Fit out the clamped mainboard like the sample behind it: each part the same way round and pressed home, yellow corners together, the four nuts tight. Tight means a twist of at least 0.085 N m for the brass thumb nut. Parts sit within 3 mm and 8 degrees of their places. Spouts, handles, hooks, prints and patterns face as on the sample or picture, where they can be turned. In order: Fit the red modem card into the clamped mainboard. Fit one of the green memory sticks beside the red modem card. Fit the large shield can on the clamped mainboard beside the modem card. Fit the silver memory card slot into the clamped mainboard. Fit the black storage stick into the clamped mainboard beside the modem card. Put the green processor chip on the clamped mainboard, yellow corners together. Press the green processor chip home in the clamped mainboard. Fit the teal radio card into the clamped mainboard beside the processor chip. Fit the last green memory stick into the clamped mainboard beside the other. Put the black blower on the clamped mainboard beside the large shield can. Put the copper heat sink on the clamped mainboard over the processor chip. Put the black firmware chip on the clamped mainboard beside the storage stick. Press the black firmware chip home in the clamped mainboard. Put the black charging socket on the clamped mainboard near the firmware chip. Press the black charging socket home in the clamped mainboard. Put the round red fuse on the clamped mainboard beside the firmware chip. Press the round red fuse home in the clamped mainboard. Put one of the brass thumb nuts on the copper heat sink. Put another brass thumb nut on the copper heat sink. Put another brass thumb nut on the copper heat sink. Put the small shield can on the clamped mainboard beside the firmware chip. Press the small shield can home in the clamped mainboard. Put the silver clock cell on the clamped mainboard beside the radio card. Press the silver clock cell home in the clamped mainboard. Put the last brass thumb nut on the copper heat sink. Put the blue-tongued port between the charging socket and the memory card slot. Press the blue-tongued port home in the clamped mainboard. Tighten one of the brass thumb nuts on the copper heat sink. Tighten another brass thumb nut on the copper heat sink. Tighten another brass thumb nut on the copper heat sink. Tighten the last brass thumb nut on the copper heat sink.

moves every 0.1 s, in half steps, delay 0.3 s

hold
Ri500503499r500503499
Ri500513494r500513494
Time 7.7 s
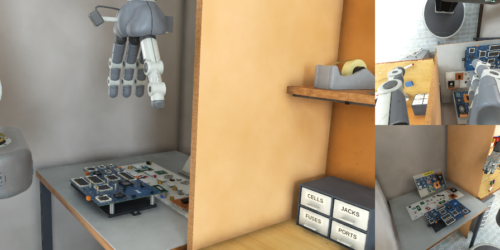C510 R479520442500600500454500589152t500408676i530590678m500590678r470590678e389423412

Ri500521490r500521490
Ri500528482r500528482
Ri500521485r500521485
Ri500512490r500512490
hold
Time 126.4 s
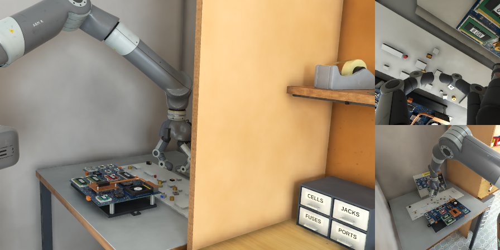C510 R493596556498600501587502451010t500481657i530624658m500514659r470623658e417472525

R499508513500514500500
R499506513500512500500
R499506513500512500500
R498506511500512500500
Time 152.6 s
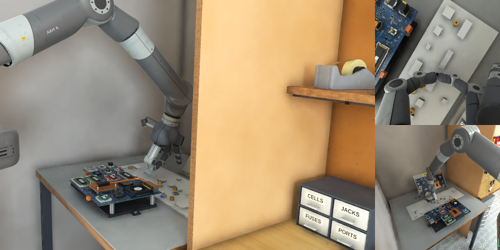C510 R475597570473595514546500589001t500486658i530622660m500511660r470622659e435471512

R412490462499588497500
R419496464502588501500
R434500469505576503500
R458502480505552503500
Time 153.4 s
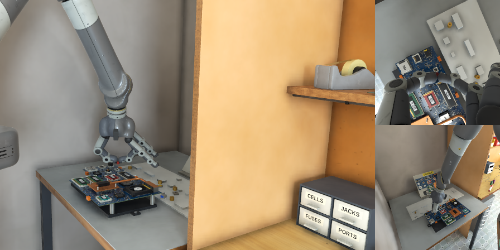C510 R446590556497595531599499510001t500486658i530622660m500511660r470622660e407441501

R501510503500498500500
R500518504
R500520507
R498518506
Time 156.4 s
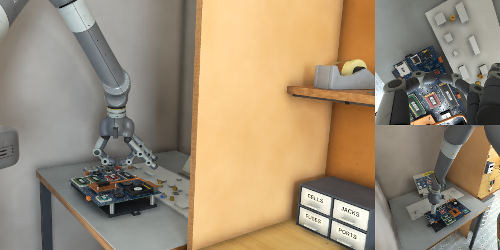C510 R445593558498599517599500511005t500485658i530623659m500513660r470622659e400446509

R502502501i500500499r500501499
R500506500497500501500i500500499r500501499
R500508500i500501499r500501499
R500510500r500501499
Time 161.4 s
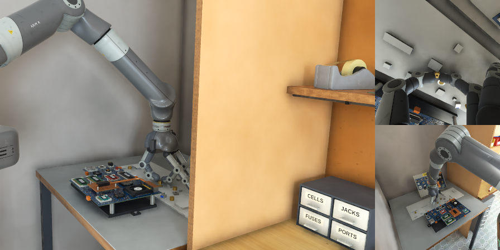C510 R482606557500600500591500460006t500483658i530620661m500513660r470623659e412472527

hold
R498482499
R496464495500498500500i500505496r500498501
R484444480500496500500
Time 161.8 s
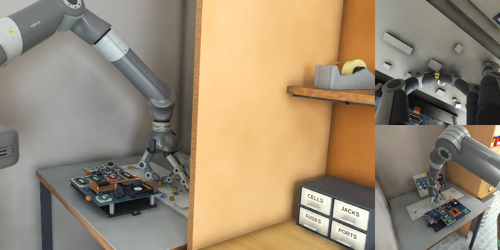C510 R482606557500600500591500460006t500483658i530614666m500513660r470617663e412473527

R470434462500492500500r500499501
R451440435500490500500
R435454413499488502500
R426468404499486502500e459426442
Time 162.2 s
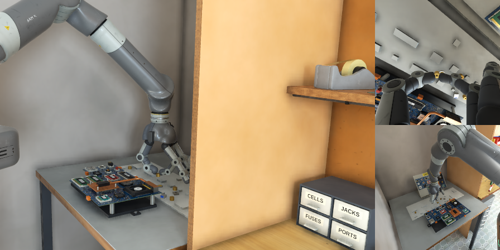C510 R478595552501600500593500463006t500483658i530616665m500513660r470615664e408462522

R424480401499484502500
R422490399497486501500
R423496398497486501500
R426500402499488502500
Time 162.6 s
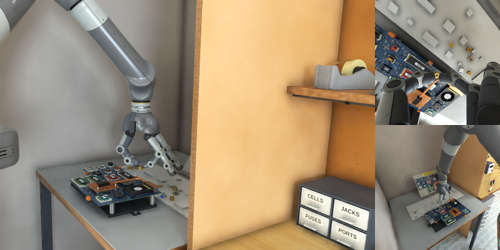C510 R465587535501600501596500471006t500483658i530616664m500513660r470616664e401449513

R433502412499488502500
R448502430497492501500
R464502453497496501500
R482502476
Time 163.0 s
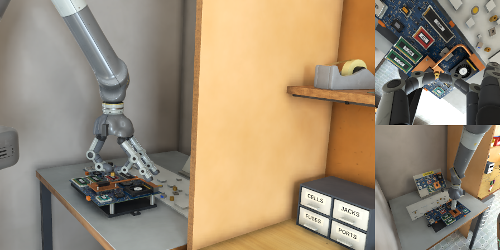C510 R449586513501600501598500481006t500483658i530616664m500512660r470615664e396436498

R495500492499498502500
hold
hold
R502510501
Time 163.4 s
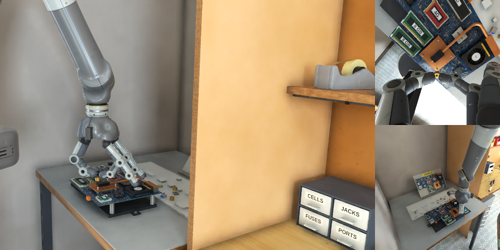C510 R442587505501600501599499484006t500483658i530616664m500512660r470615664e394432490

R502518501499502502500
R502520501
R499518502
R500512500
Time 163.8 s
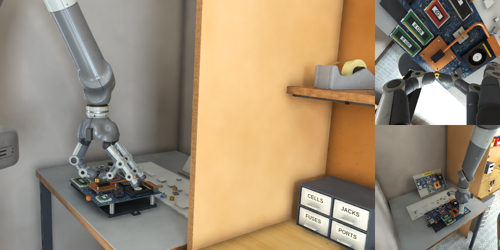C510 R442588505500600500599500485006t500483658i530616664m500512660r470615664e395432491

R500508500
R500506500
R500506500
R500506500
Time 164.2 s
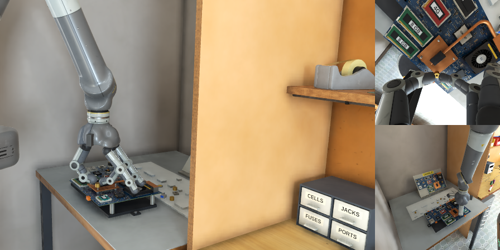C510 R442591505499600500599501484006t500483658i530616664m500512660r470615664e398435494

R500506500
hold
hold
Ri500502498m500499500
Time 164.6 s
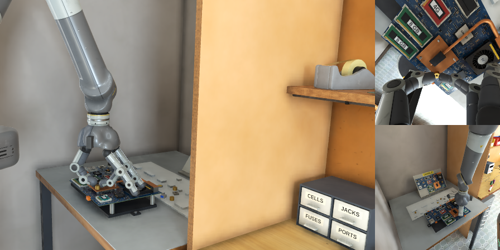C510 R442593505499600500599501484006t500483658i530616664m500512660r470615664e399436495

R500500500i500501499
Rt500499500i500501500m500501500
Rt500497500m500502500
Rm500503500
Rt500498500i500503498m500504500r500502499
Ri500505496r500505496
Ri500506495r500506495
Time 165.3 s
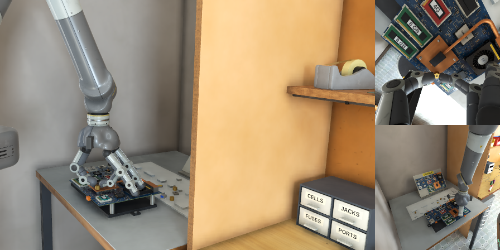C510 R442593505499600500599500484008t500482658i530615665m500513660r470615664e399436495

Ri500506495r500505495
R500498500r500503497
R500494500i500503497
R500484504
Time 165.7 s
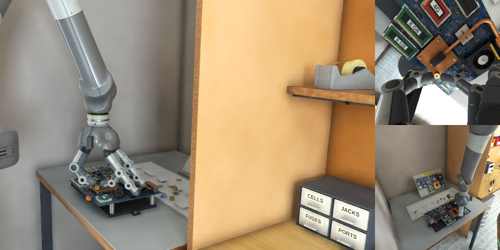C510 R442593505499600500599500484013t500480657i530621661m500517660r470618663e399436495

R500476514500502500500
R503476540500508500500i500504497r500505496
R506482571500512500500i500503497
R510492595500516500500i500504496
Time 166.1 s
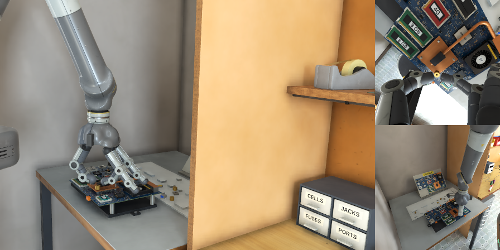C510 R442590506500600500599500483013t500480658i530621660m500517660r470616664e396434494

R512498610500520500500i500501499r500505496
R510502616500522500500r500505496e470544569
R509504618500524500500e470548569
R509508618501524498500
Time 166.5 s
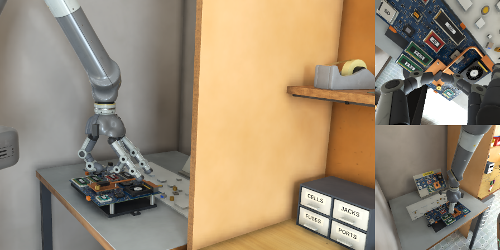C510 R444587522500600500596500474013t500480658i530624657m500517660r470620661e392437499

R510512616501524498500
R510514616503524499500r500502498
R512516617503524499500
R510520616503524499500
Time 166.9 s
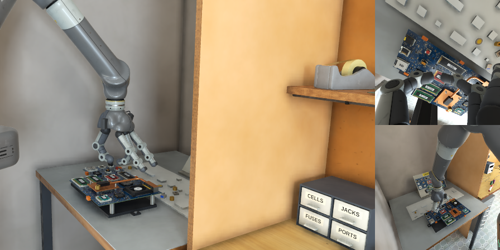C510 R446589548500600499590500456013t500480658i530625657m500517660r470623659e386447514

R511522615503522499500r500503497
R511526607503520499500
R511528598503518499500
R507524574503514499500
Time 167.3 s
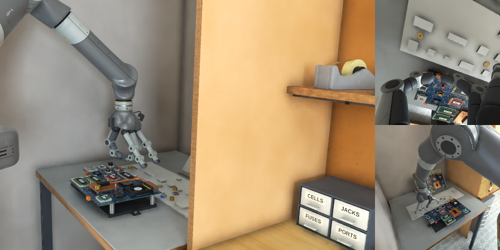C510 R448593574500600499580500440013t500480658i530624657m500517660r470622659e384462527

R506518549503508499500
R506508523
hold
hold
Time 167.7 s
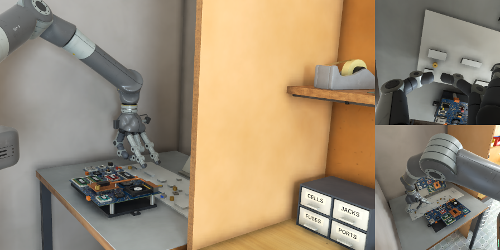C510 R449598593500600499572499431013t500480658i530624657m500517660r470622659e385478536

hold
R502512501
R503524499
R501528498
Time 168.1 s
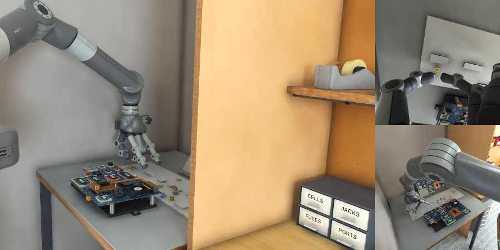C510 R450599595500600500572500431013t500480658i530624657m500517660r470622659e386480537

R500524500
R498518499
R500510500
R501504498
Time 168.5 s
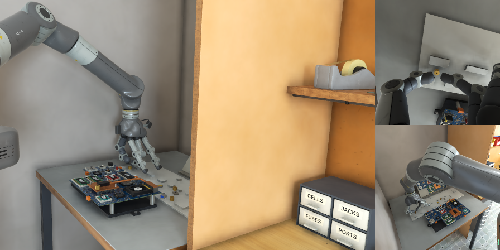C510 R450603595500600500572500431013t500480658i530624657m500517660r470622659e387483538

hold
R500500500
hold
Rt500504500m500496500r500502498
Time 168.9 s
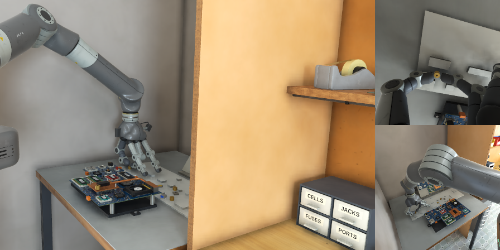C510 R450606595500600500572500431013t500480658i530624657m500517660r470622659e388484539

Rt500505500m500495500
hold
Rt500504500m500495500
Rt500499500m500499499
Rt500500499i500496503m500498498r500501499
Ri500494505m500498498r500499500
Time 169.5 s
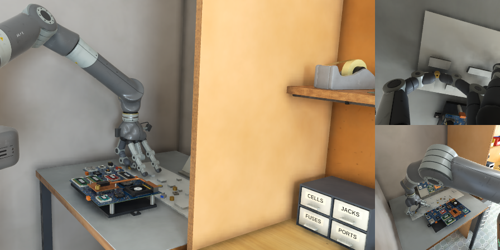C510 R450606595500600500572500431007t500484658i530624657m500513660r470622660e388484539

Rt500502499i500494505m500497499
Ri500495504m500498500r500500499
Rr500502498
hold
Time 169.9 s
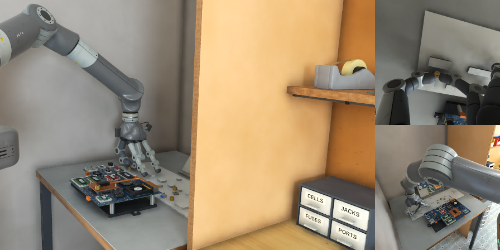C510 R450606595500600500572500431007t500483658i530621660m500513660r470620661e388484539

R500498500i500498501m500497499
R501482498500496500500
R499464494500488500500
R495446475500470500500
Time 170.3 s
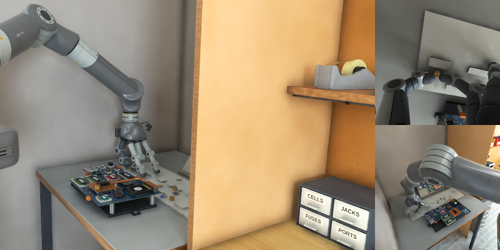C510 R450606595500600500572500431006t500484658i530617663m500513660r470615665e388484539

R489436447500448500500
R483440415500428500500
R477454392499414502500
R475470381497406501500
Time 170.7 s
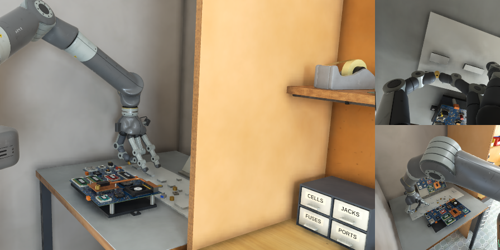C510 R450599593500600500580500440006t500484658i530615664m500513661r470614666e387477536

R475480377497400501500
R473488376497398501500
R475492374497398501500e523434420
R475496374497400501500
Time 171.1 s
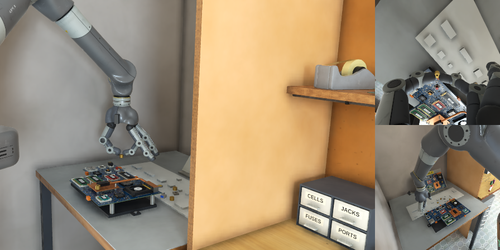C510 R445588571500600501600500498006t500484658i530615664m500513661r470614666e388454521

R473500376497406501500
R476502379497414501500
R479502389497424501500
R482502414497442501500
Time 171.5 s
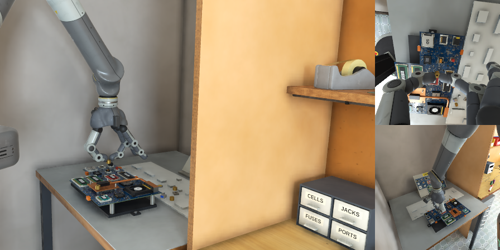C510 R439586543501600501572499569006t500484658i530615664m500513661r470614666e394439502

R486502441497464501500
R494502470497482501500
hold
hold
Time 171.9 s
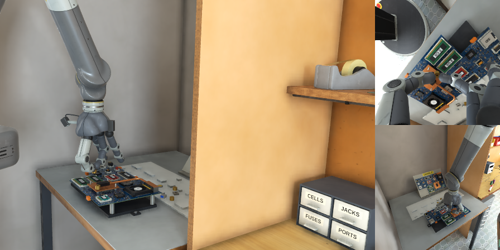C510 R435586520501600501523499597006t500484658i530615664m500513661r470614666e398431487

R502500501499502502500
hold
hold
R500508500
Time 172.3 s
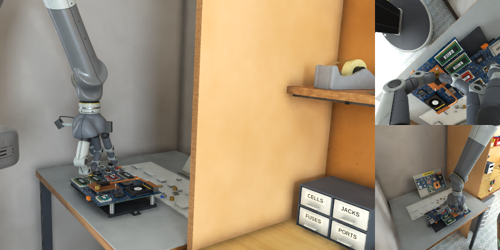C510 R434587516500600500515500599006t500484658i530615664m500513661r470614666e399430485

R498516499
R500520500
R500518500
R500512500
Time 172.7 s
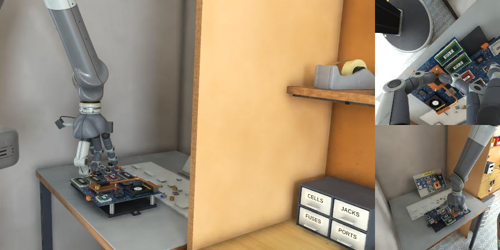C510 R434587516500600500516500599006t500484658i530615664m500513661r470614666e399431485

R500508500
R498508499
R500508500
R500506500
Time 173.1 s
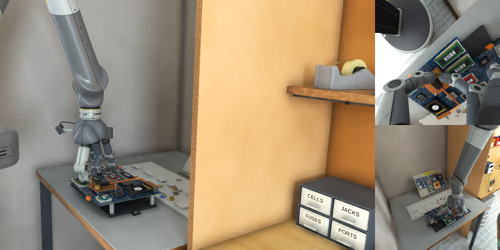C510 R434591516500600500516500599006t500484658i530615664m500513661r470614666e402433488

R500504500
hold
hold
R500500500
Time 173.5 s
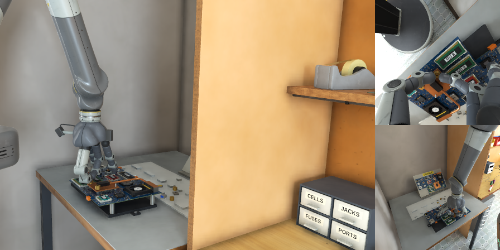C510 R434593516500600500516500599006t500483658i530615664m500513660r470614666e403434490

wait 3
Rt500501500m500498499r500503498
Rt500501500m500499500r500501500
Rt500499500m500501500
Rt500497500m500503500
Rt500496500m500504500r500499501
Rt500498500i500503498m500504500r500503498
Ri500506495r500507495
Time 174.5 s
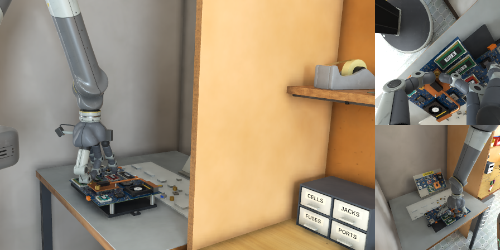C510 R434593516500600500516500599006t500483658i530615664m500513660r470614666e403434489

Ri500507495r500508493
Ri500506495r500506495
Ri500504497r500505496
R502492501i500502498r500505496
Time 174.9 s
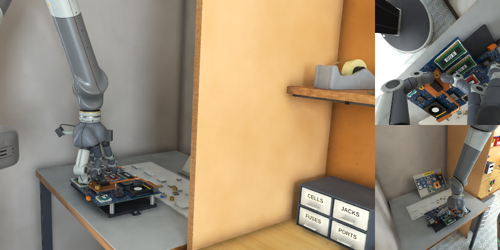C510 R434593516500600500516500599013t500481658i530617662m500517660r470617664e403434490

R505480503i500502499
R519472508
R546474520500502500500
R577482536500504500500r500501499
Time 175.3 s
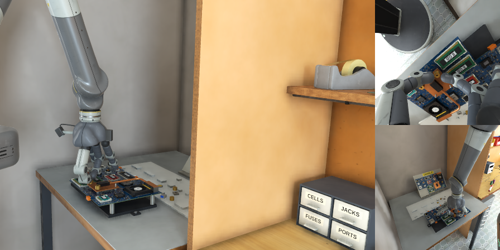C510 R434592516500600500516500599014t500481658i530623658m500517661r470622659e402433489

R599492545500504500500
R609502549500504500500
R612510549500504500500
R610516550501506498500
